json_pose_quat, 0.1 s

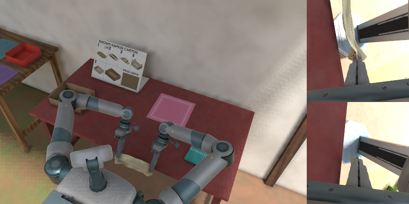R 394 -76 827, -61 6 -79, -79 -1 61, 2. L 393 136 827, -61 -8 -79, -79 -1 61, 2. Base. Camera -333 -410 2158, 65 30 -70, 43 -90 2
{"right": {"position": [0.394, -0.076, 0.827], "rotation": [0.207, 0.664, -0.673, -0.250], "gripper": 0.002}, "left": {"position": [0.393, 0.136, 0.827], "rotation": [0.254, 0.682, -0.655, -0.203], "gripper": 0.002}, "base": [0.000, 0.000, 0.000]}

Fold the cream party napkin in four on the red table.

{"right": {"position": [0.412, -0.076, 0.824], "gripper": 0.005}, "left": {"position": [0.411, 0.136, 0.823], "rotation": [0.255, 0.682, -0.655, -0.204], "gripper": 0.000}}
